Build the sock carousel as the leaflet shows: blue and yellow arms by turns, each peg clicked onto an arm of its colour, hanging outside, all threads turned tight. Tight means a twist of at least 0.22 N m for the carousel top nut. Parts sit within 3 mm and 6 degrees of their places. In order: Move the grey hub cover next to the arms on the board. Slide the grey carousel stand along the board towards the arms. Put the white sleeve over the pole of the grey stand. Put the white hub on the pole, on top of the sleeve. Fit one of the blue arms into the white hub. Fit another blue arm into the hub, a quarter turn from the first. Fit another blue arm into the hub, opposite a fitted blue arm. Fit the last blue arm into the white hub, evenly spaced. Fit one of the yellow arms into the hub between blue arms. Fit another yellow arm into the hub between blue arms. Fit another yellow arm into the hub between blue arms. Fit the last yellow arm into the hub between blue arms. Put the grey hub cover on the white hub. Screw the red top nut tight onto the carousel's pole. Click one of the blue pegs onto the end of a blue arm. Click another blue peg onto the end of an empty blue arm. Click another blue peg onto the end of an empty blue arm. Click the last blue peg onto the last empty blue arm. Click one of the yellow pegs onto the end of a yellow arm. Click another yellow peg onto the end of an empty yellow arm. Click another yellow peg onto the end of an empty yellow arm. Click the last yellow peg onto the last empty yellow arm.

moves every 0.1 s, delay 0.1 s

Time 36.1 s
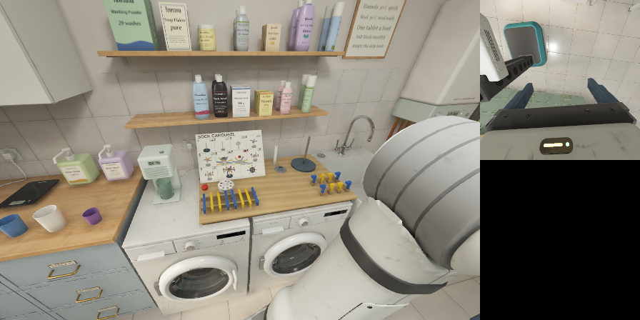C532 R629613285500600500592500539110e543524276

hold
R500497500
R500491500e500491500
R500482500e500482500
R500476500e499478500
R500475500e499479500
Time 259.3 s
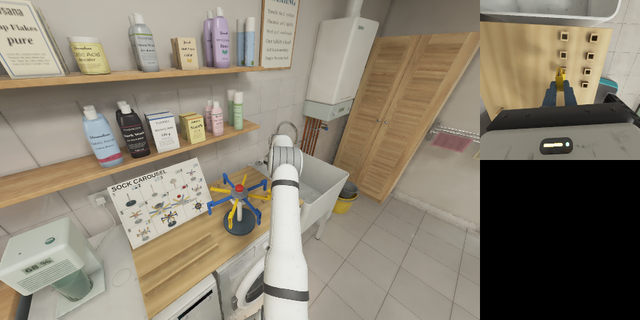C532 R545650448501600502573500432013e532568358

R452466483500483500500
R449472482500482500500
R449480482499482501500
R453487483498483501500
R465495487498485501500
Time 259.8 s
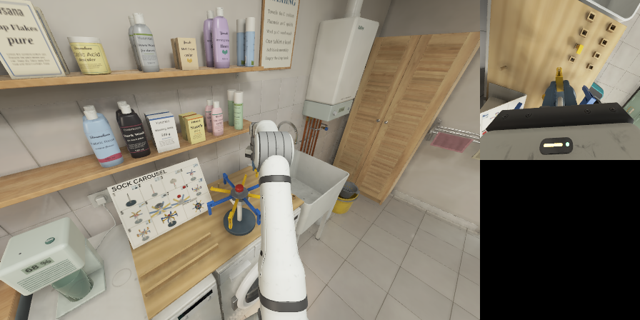C532 R519633438501600503591500459013e519553347

R477501491498489501500
R489505495498494501500
R497507499
R500505500
R500502500
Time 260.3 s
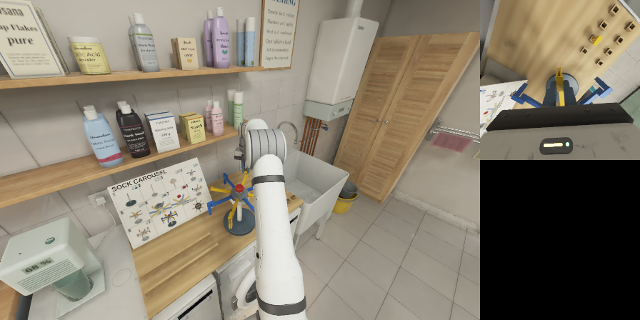C532 R508633434500600500597500476013e515552345

hold
hold
R500506500
R500512499
R500514499
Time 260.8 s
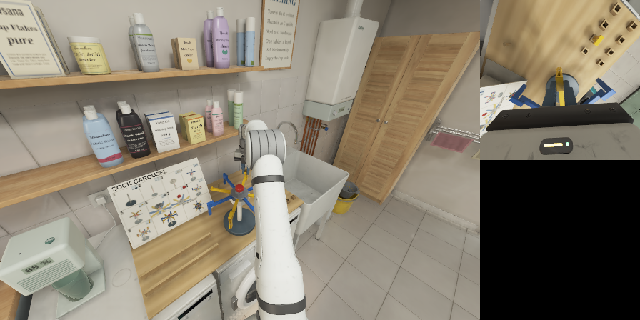C532 R508636434500600500597500475013e515552346

R500513499
R500513499
hold
hold
R500501499
R500496499
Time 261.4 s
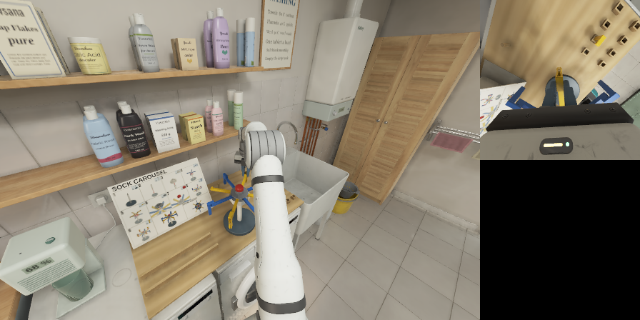C531 R508638434500600500597500475013e515553346

R500496499
hold
hold
R500503500500499500500
R500507499500499500515
R500507499500500500500
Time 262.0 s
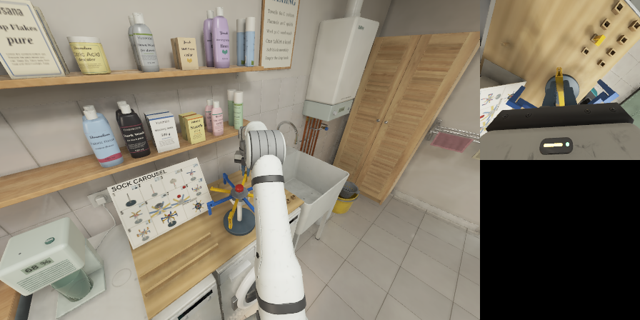C532 R508638434500600500597500476013e515552346

hold
hold
hold
hold
hold
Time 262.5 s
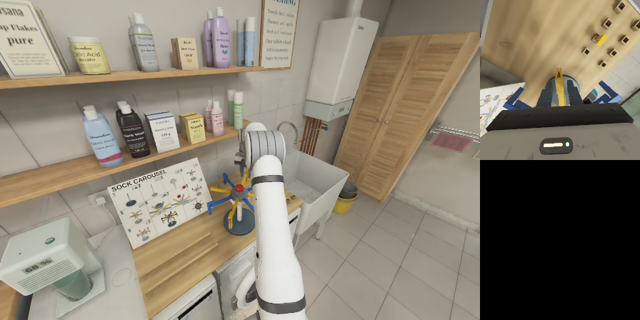C532 R508640434500600500597500476028e515553346

R500490500
R502481500500501500500
R509478500498506500500
R518483501496513501500
R530495504494519503500
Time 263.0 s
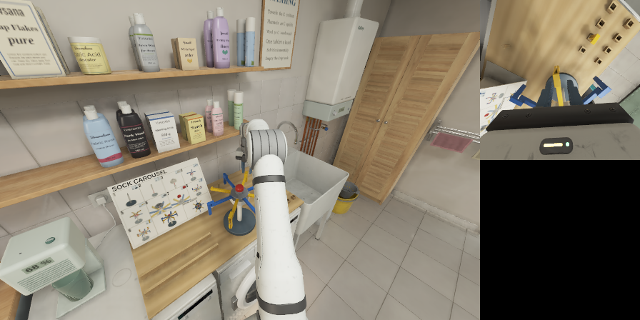C531 R510632434500600498595499470028e516552346

R539507507493523504500
R543521510493524504500
R542533511494523504500
R537541511496520503500
R533544510497516503500
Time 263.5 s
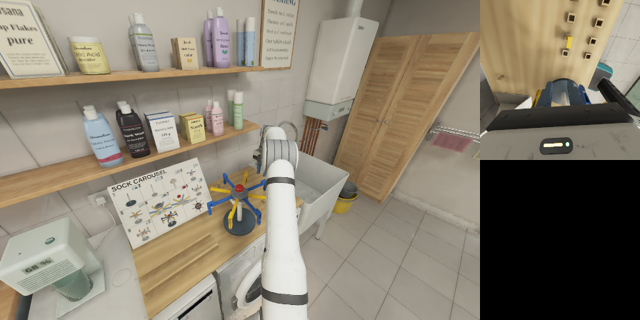C532 R531642439490599488575500433028e527563354

R527544509498512502500
R522543508499509502500
R515534505499506501500
R509523502
R504510501501501500500
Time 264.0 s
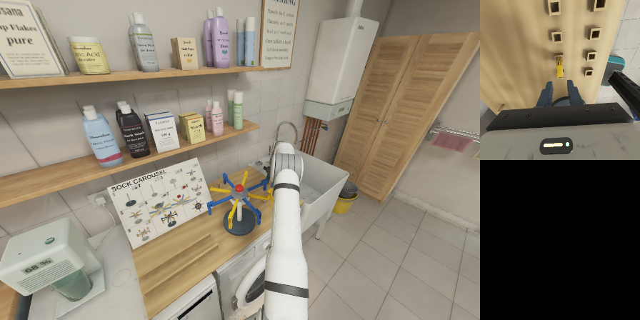C532 R543663443484598487561499421028e536579363

R501503500
R500500500500500500500
R500500500
hold
R500501500
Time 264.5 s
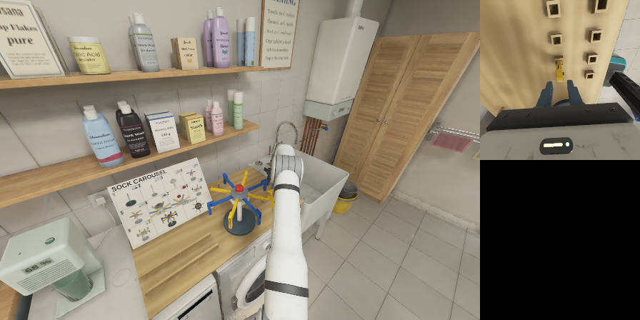C532 R543665443484598487561500421028e537581363

R500508500
R500516500
R500519499
R500517499
R500510500
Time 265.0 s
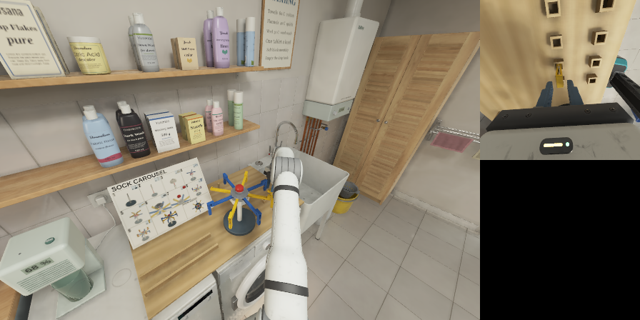C532 R543672443484598487561500421028e537583365

R500503500
hold
R500499500500500500472
hold
hold
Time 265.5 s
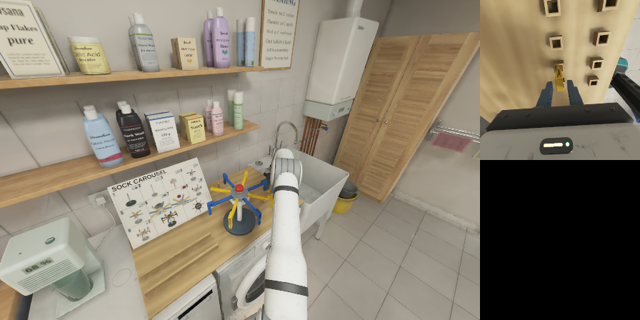C532 R543673443484598487561500421028e537584365

hold
hold
hold
hold
hold
hold
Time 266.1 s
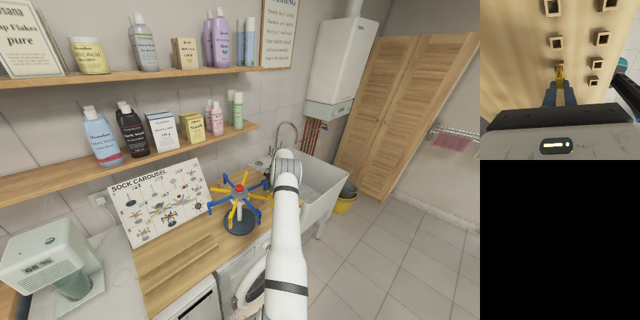C532 R543673443484598487561500421014e537584365

hold
R500489500
R501478499500499500500
R505466494500491501500
R509460488498481502500
R508451484497472502500
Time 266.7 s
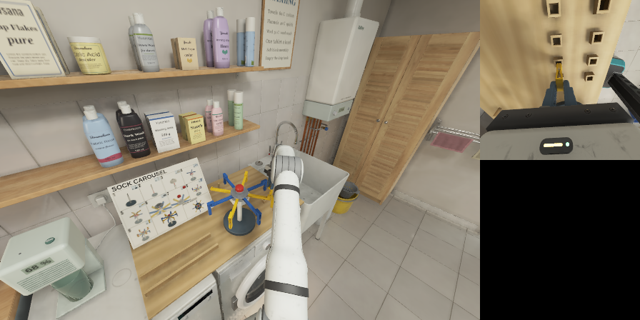C532 R544665442484598486565500424013e537580363

R503446481496465502500
R492444479495461502500
R482447479495459501500
R471453481496460500500
R462459483496462500500
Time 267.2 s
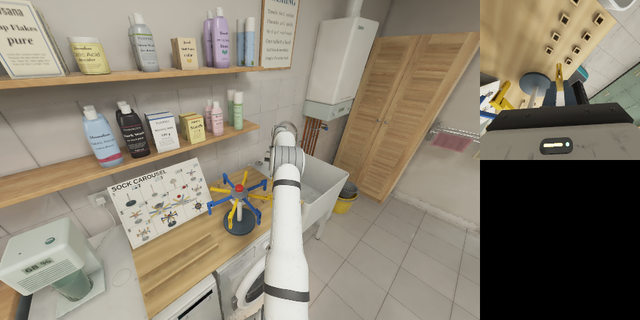C532 R543637432494596473598500479013e533568357

R455466485496464500500
R451472487497466499500
R447478488498469499500
R445482489499472500500
R444487491499474500500
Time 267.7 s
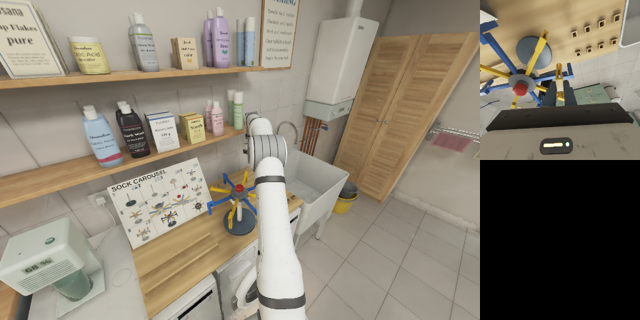C532 R519619424515594470590499544013e516556350

R443491492500475500500
R441495491500476501500
R442498491500478501500
R442502491501479501500
R442507491502479502500
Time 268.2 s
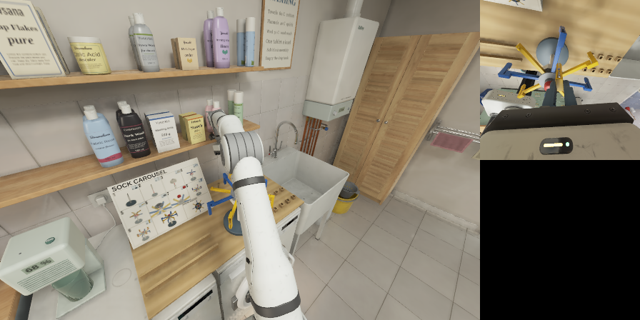C532 R487615420527594480560500580013e499553343

R447513488502480504500
R456519486501482505500
R474523486502486506500
R492525486502490506500
R507521487501494505500
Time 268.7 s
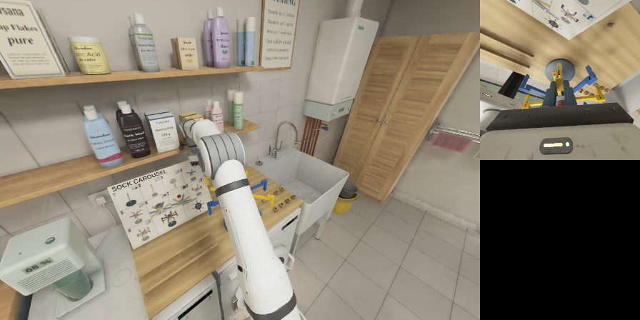C532 R463624413526596492529500596013e489550336

R513516490501498504500
R509512495
R503509498
R500505500
hold
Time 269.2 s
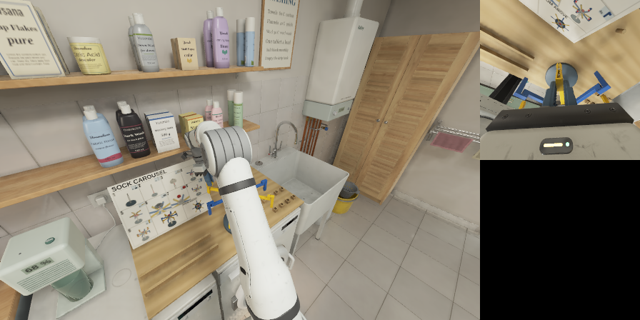C532 R466632409520598495524500597013e492546333

hold
hold
hold
R501504500
R502508500
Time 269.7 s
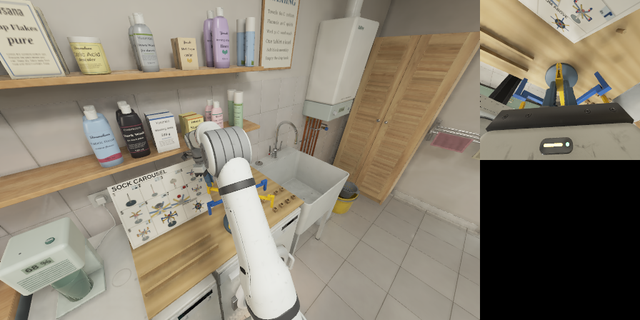C532 R466633409520598495524500597013e492546333

R501510500
R500510500
R500511500
R500513500
R500512500
